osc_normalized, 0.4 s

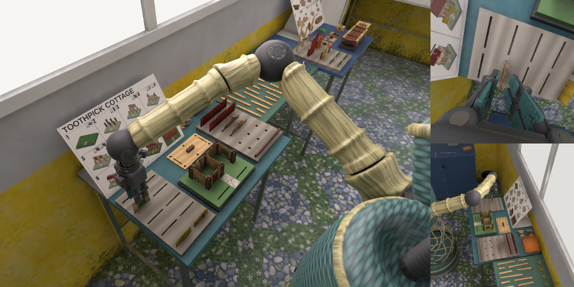R 715 148 101, 0 0 -100, -100 -9 0, 22. Camera 193 370 890, 45 -52 -72, -74 -68 3

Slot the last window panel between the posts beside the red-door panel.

[0.000, 0.000, -0.017, 0.000, 0.000, 0.000, 0.61]
